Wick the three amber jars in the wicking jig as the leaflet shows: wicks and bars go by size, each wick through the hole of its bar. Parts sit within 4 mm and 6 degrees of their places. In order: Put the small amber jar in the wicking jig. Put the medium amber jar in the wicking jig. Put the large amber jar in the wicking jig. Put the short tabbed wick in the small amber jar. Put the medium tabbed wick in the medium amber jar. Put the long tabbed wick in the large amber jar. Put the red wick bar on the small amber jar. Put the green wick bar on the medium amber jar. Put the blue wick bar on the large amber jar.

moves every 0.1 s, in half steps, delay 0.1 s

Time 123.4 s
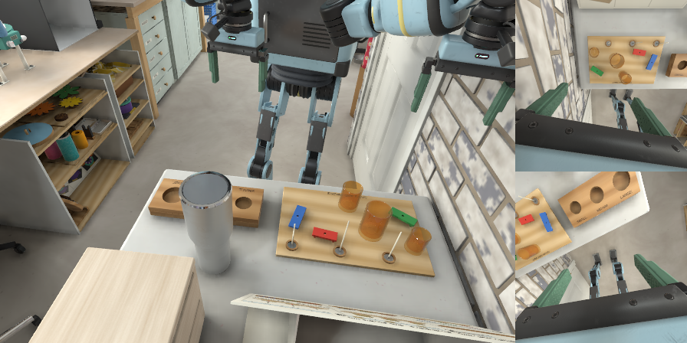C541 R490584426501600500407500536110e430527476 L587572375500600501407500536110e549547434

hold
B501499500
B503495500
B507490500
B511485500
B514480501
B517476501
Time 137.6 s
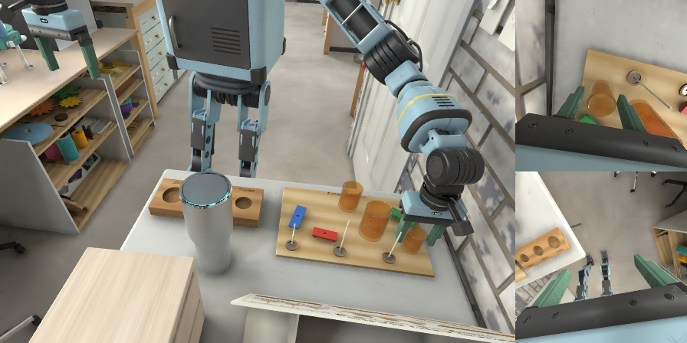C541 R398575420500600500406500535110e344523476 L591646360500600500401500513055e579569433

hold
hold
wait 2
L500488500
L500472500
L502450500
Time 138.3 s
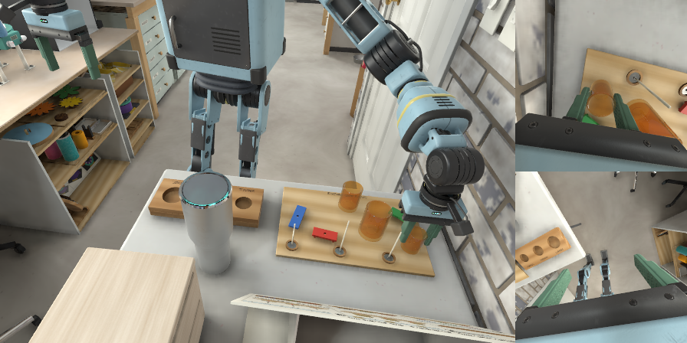C541 R398576420500600500406500535110e344523476 L591645360500600500401500513041e580568434

L500432500
L494416501
L483406504
L461412512
L438428520
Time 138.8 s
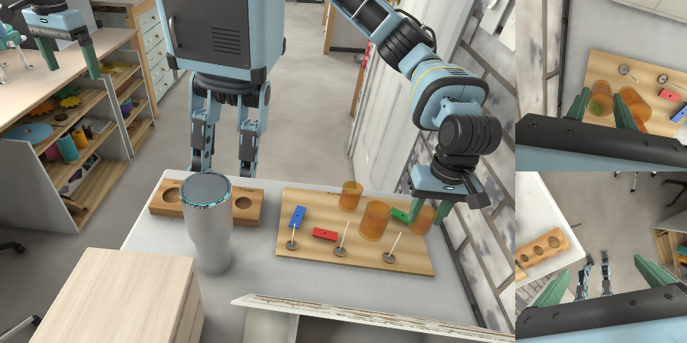C541 R398575420500600500406500535110e344523476 L589624361500600499401501513041e590560439

L417458524502500502500
L405486526
L399508528
L399516528
L398520530
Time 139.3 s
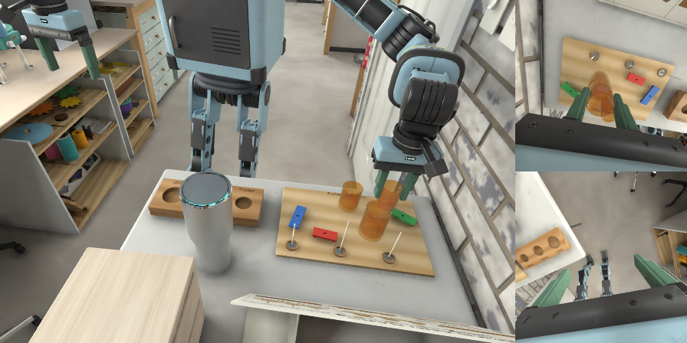C541 R398576420500600500406500535110e344523476 L568617367500600499401500513041e590562441

L399520528
L401522528
L401522528
L401520528
L399520528
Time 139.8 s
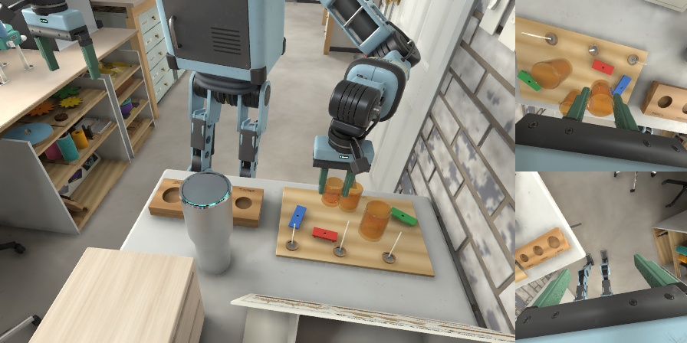C541 R398575420500600500406500535110e344523476 L538623375500600499401500513041e579574439

L401520528
L401520528
L401522528502500502500
L401522528
L407524526
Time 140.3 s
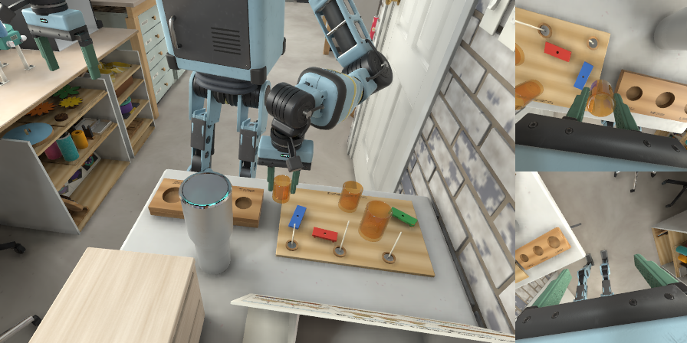C541 R398575420500600500406500535110e344523476 L513628382500600500401500513041e567582437

L415528525
L434528519
L457526512
L479518506
hold
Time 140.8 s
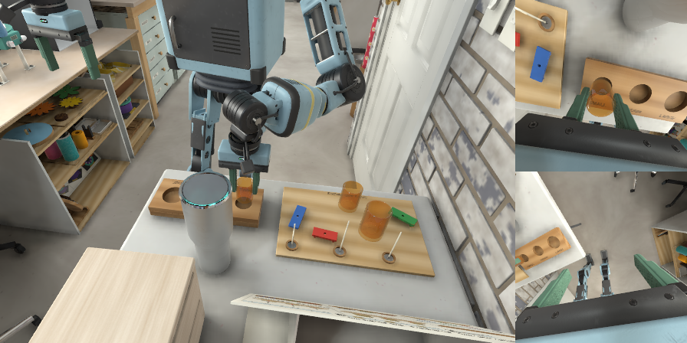C541 R398576420500600500406500535110e344523476 L492636388500600500401500513041e552589436

hold
hold
L504512500
L506524501
L504526500
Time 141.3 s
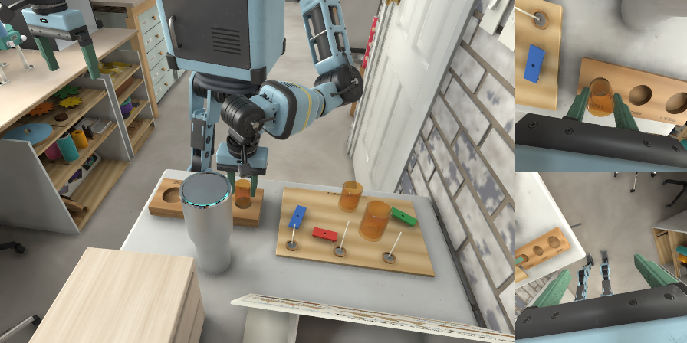C541 R398575420500600500406500535110e344523476 L493638388499600500401499513041e552589437

L502520500
L500518500
L500516500
hold
L500502500
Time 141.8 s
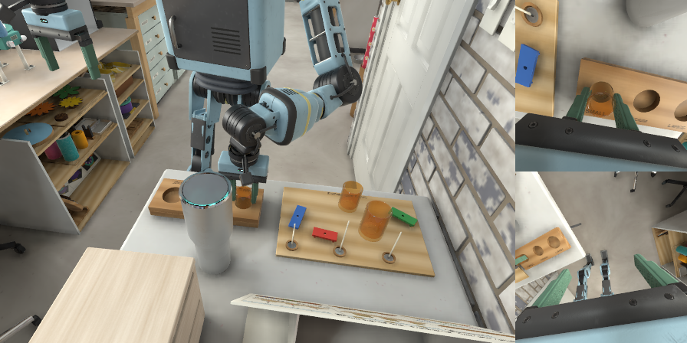C541 R398575420500600500406500535110e344523476 L493643388500600500401500513041e552591438

hold
hold
L500502500500500500515
hold
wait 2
L500492500
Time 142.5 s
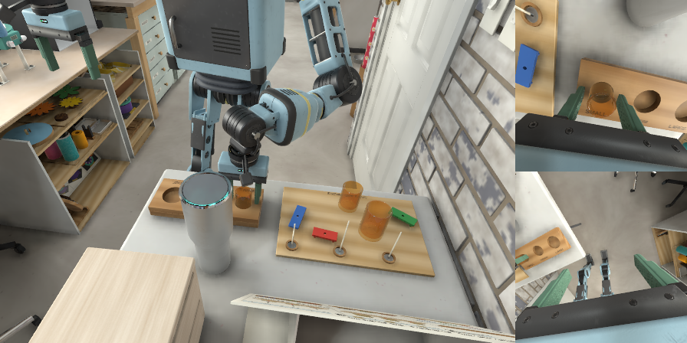C541 R398576420500600500406500535110e344523476 L493643388500600500401500513056e552591438

L500480500
L500462498
L500444500
L506428501
L516414502e527468471
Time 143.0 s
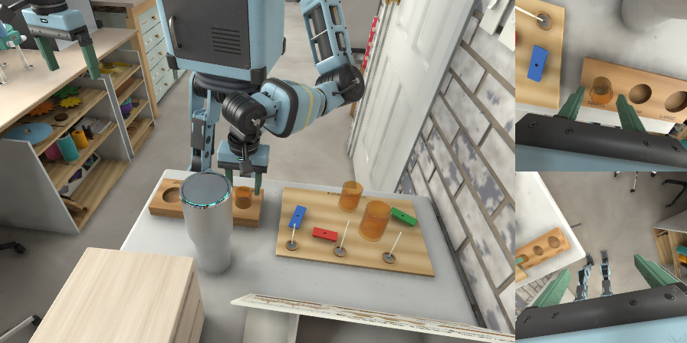C541 R398575420500600500406500535110e344523476 L494631388499600500401499513056e554588436

L536416502500500500510e556444462
L562430502e584426469
L584458507e595428494
L596486508e592444520
L600508508
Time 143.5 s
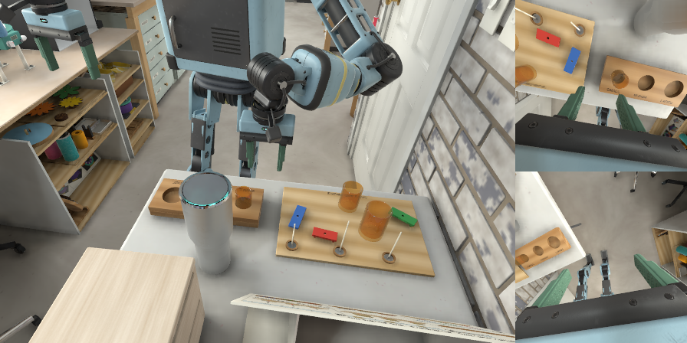C541 R398575420501600500406500535110e344523476 L508616389500600499401500513056e570575431

L600518506
L600520504
L600522506
L600524506500500498500e558448542
L600524506
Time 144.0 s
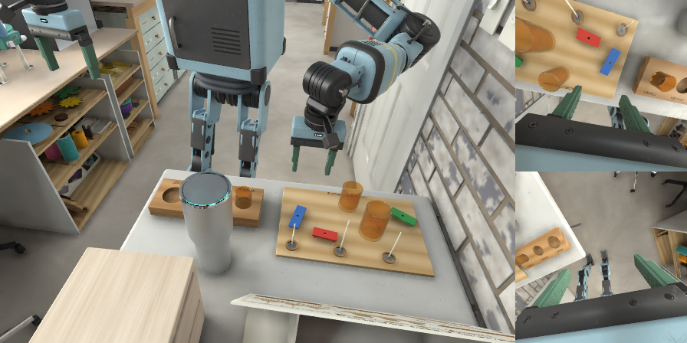C541 R398575420501600500406500535110e343523476 L536621391499600500401499513066e591561442

L596526506
L590526505
L574528504
L552528503
L530522503
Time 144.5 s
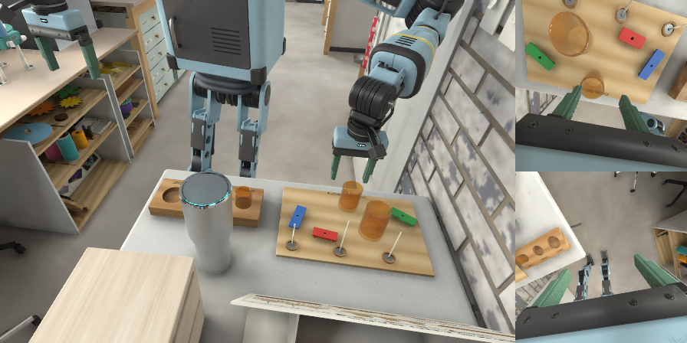C541 R398575420500600500406500535110e343523476 L560630393500600500401500513066e603545450

L512512501
hold
hold
hold
L502520500
L504538500
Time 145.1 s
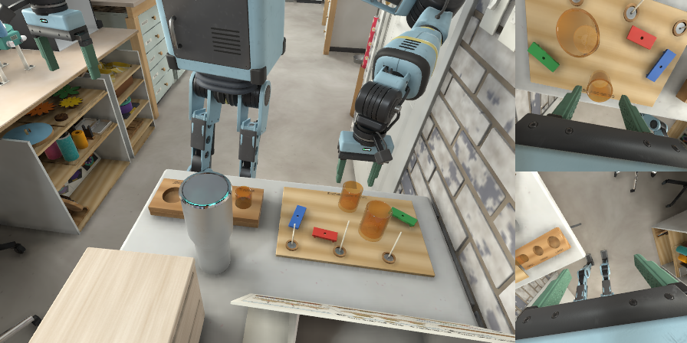C541 R398575420500600500406500535110e344523476 L561631393500600500401500513066e602546450

L504546500
L502542500
L500530500
L500518500
L500510500
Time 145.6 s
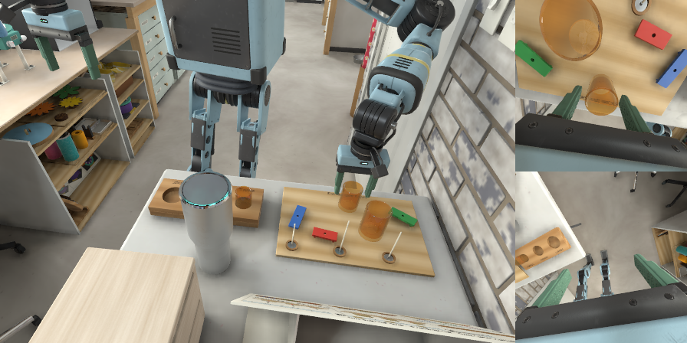C541 R398576420500600500406500535110e344523476 L562641393500600500401500513066e600553451

hold
hold
L500500502500500500472
hold
L500500500
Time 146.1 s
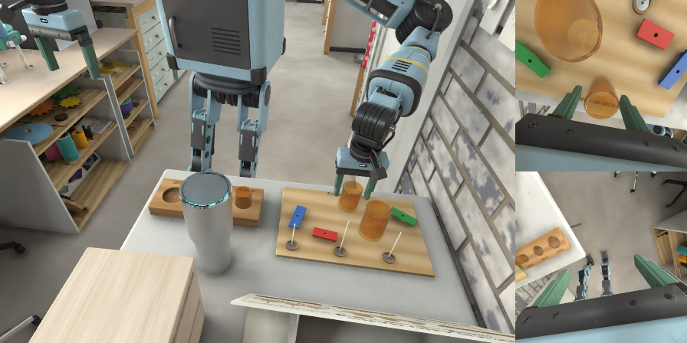C541 R398575420500600500406500535110e344523476 L562643393500600500401500513052e600554451

hold
hold
hold
L500486500
L498472500
L486456499
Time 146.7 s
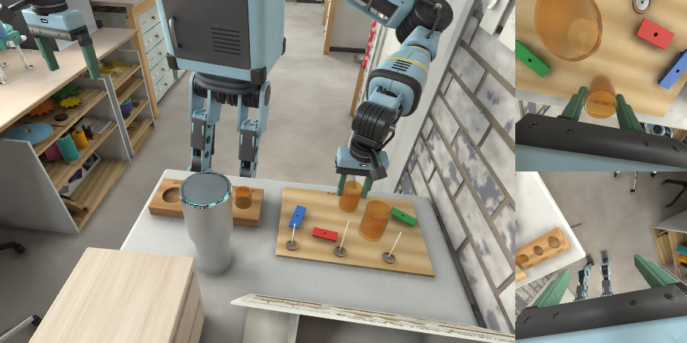C541 R398576420500600500406500535110e343523476 L562642393500600500401500513049e600553451

L466446500
L440446498
L414456499
L400468500
L396476497
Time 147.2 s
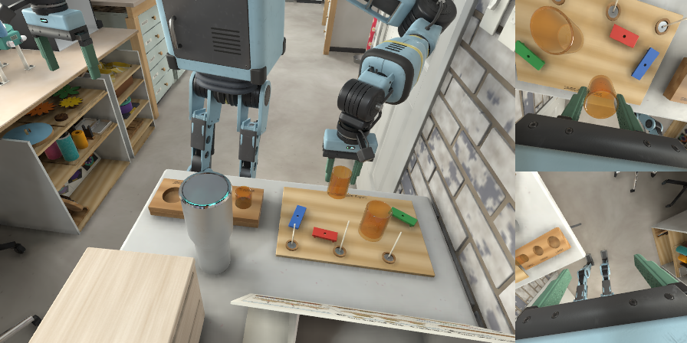C541 R398575420500600500406500535110e344523476 L550629393500600500401500513049e599553448

L396482497
L394484499
L394486499
L396486499
L396484497
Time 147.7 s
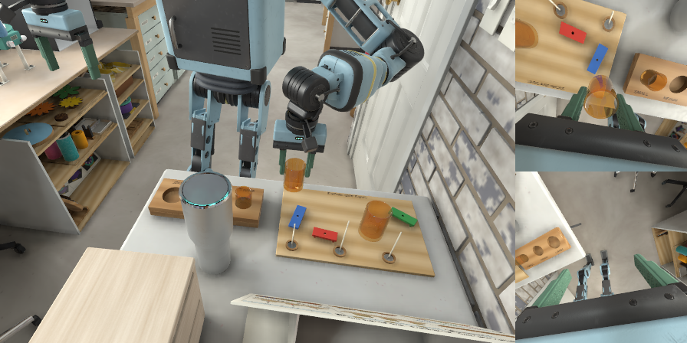C541 R398575420500600500406500535110e344523476 L518623392500600499401500513049e578574437

L396484497
L394484499
L394486499500500502500e414514459
L394494499e418500457
L398506497e415504467
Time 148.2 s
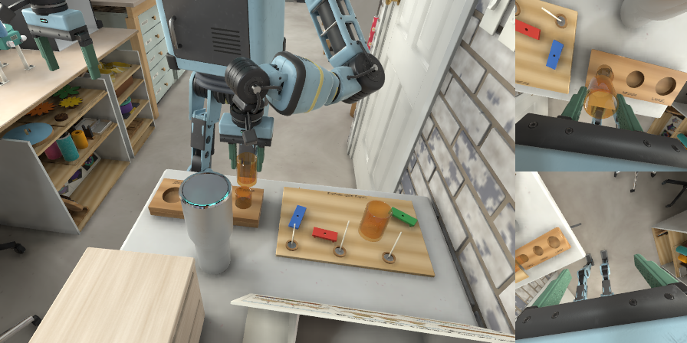C541 R398575420500600500406500535110e344523476 L492620392500600499401500513049e559580428

L412532499e421514486
L430552501
L458556500
L484550500
L498530500
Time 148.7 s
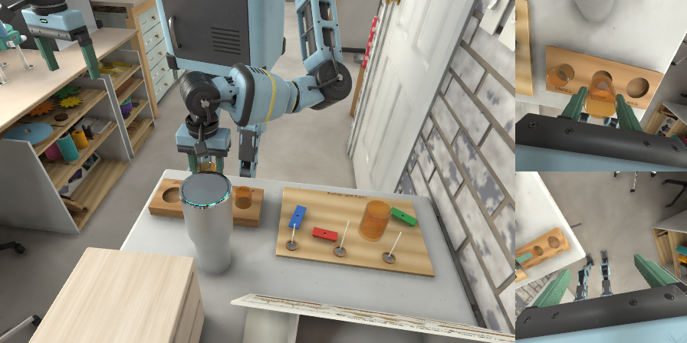C541 R398576420500600500406500535110e344523476 L471629391500600499401500513049e540583425

hold
hold
hold
L502512500
L502524500
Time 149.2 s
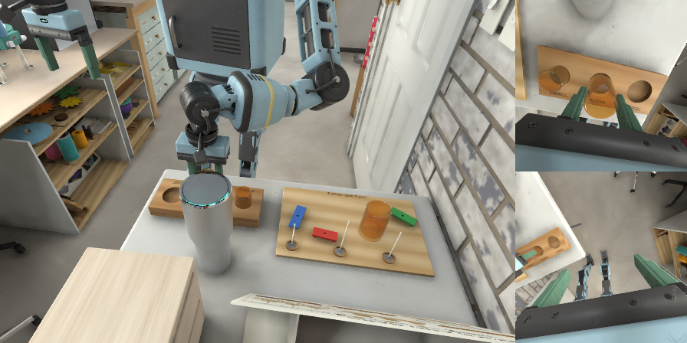C541 R398575420500600500406500535110e344523476 L470633391499600499401500513049e540584426

L502526502
L500520500
L500516500
L500514500
L500508500
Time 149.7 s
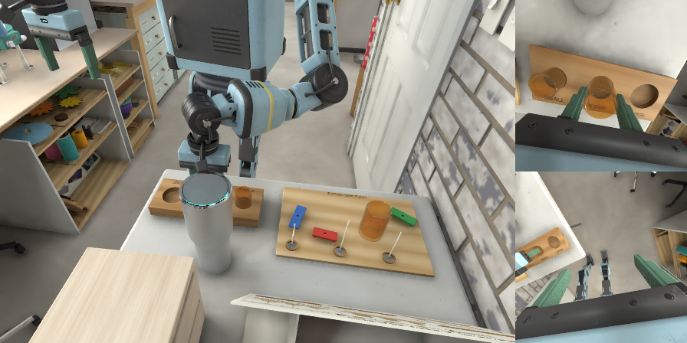C541 R398576420500600500406500535110e344523476 L471639391500600499401500513049e540585427

L500502500
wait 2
L500502500502500500515
hold
L500502500500500500500
hold
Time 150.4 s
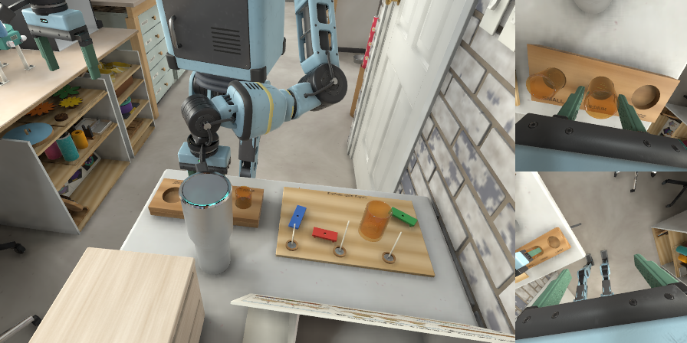C541 R398576420500600500406500535110e344523476 L471640391500600500401500513064e539586427

L500492500
L500480500
L500460500
L500438500
L508418499
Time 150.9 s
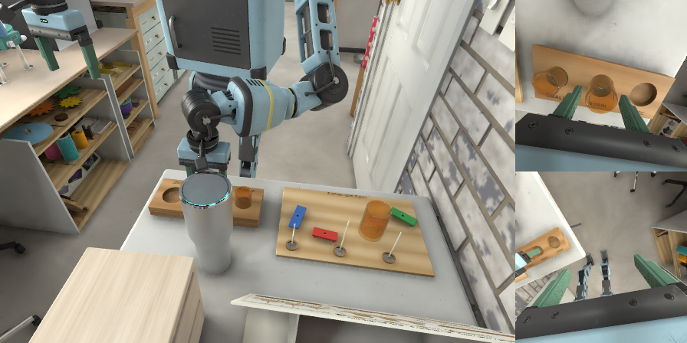C541 R398576420500600500406500535110e344523476 L471635391500600500401500513064e540585427

L523406494e526462466
L545412491500500500510e553438457
L574432486e578436468
L594460482e587452495
L605490479
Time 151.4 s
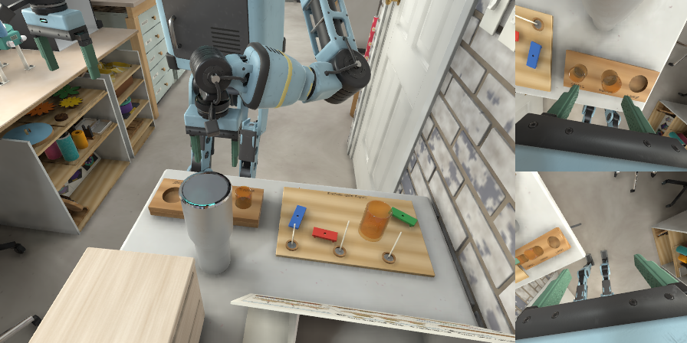C541 R398575420501600500406500535110e344523476 L480613389500600498401500513074e551573419

L607506477
L609516477
L609516477
L609516477
L609516477
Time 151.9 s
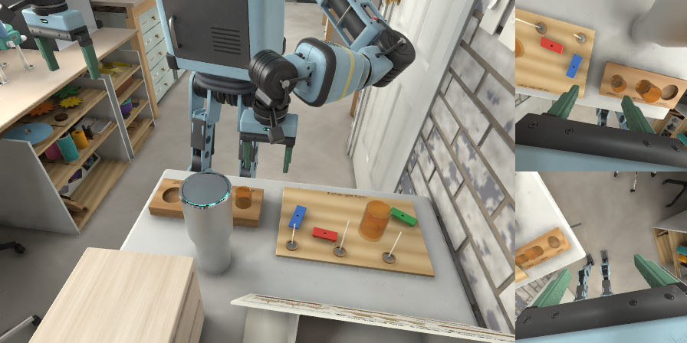C541 R398576420501600500406500535110e344523476 L509614383499600500401499513074e574565426

L607516477
L607516477
L607518477
L609518477
L609516477
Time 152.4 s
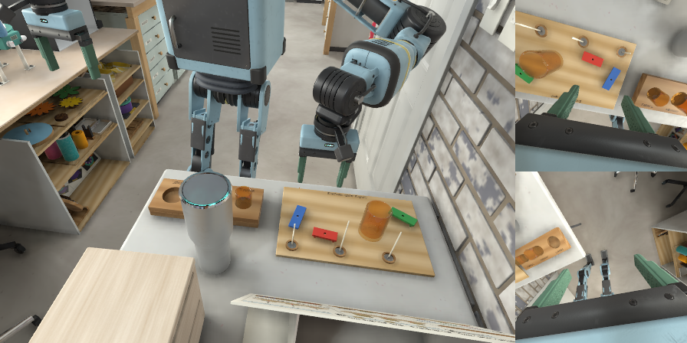C541 R398575420501600500406500535110e344523476 L539619377499600500401499513074e590555435

L605518479498500498500
L601522480
L586524483
L562528486
L537524492
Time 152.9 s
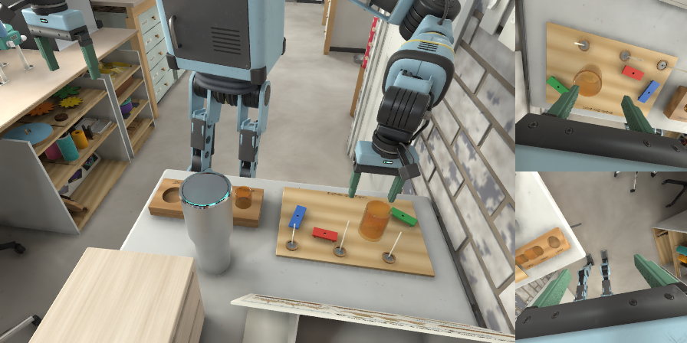C541 R398575420500600500406500535110e344523476 L566624372500600500401500513074e596548440

L514512497
hold
hold
hold
L502520500
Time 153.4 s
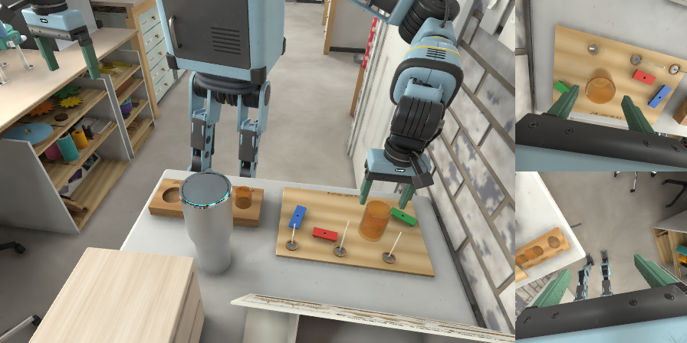C541 R398575420500600500406500535110e344523476 L571627371500600500401500513074e596549440

L502540500
L500548500
L500540500
L500530500
L502520500
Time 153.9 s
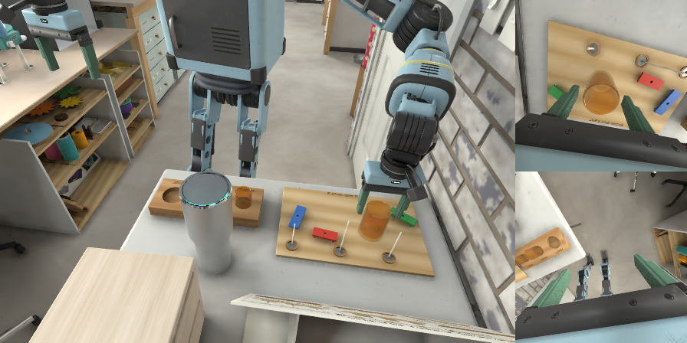C541 R398576420500600500406500535110e344523476 L571636371500600500401500513074e594554440

L500510500
hold
L500500500
L500500500500500500472
hold
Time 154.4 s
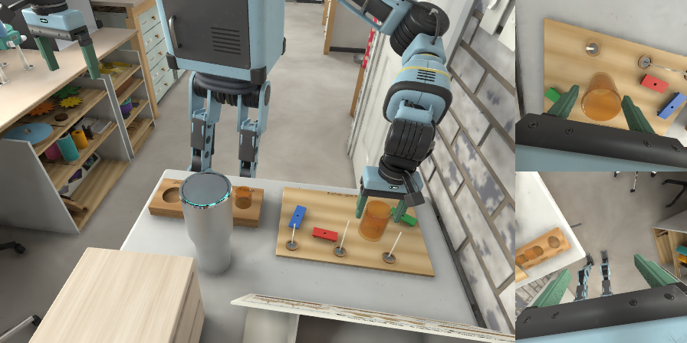C541 R398575420500600500406500535110e344523476 L571639371500600500401500513068e593555440

hold
hold
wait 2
L500488500
L496474502
L479458504
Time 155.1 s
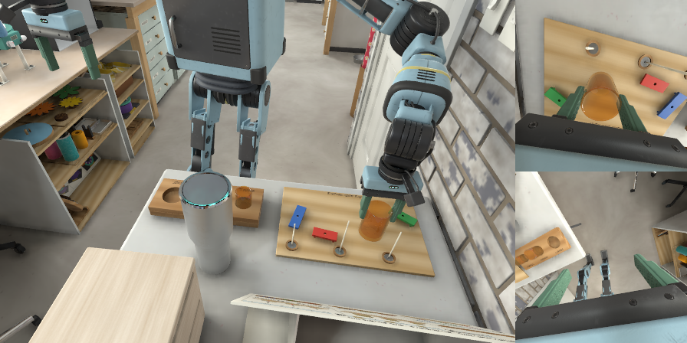C541 R398576420500600500406500535110e344523476 L571638371500600500401500513058e593555440

L457452510
L430454513
L406464516
L395472519
L393476519
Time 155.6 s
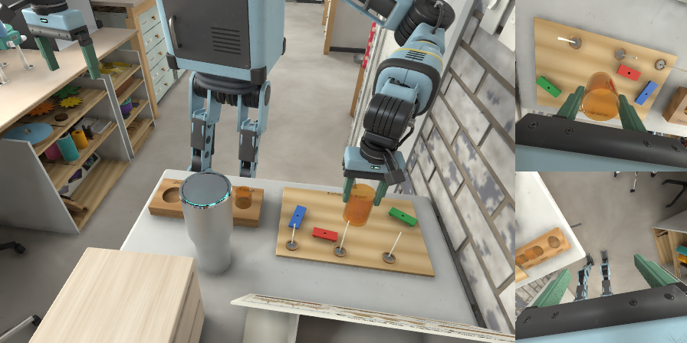C541 R398575420500600500406500535110e344523476 L557627374500600499401500513058e594552439

L393478519502500502500
L395480521
L395482521
L395480519
L395480519
